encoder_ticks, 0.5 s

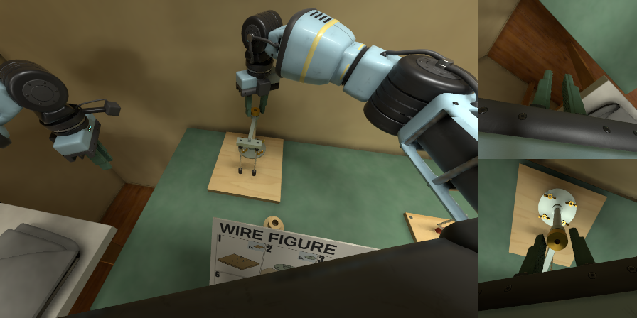R joints 120 17 -85 58 -92 94 -150, 650 -144 186, 0 0 -100, 18 -98 0, 37. L joints 124 49 -95 97 93 -88 -33, 538 281 162, -1 0 -100, -99 -17 1, 17. Torso joints 369. Base. Head -10 52. Camera 202 -13 531, 61 -11 -79, -17 -98 0
3415,2241,1078,2703,998,3121,340,37,3459,2609,962,3147,3104,1047,1670,17,369,0,0,2048,1935,2639

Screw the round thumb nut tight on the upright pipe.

3416,2241,1078,2704,999,3121,207,0,3459,2609,962,3147,3104,1046,1670,17,369,0,0,2048,1935,2639
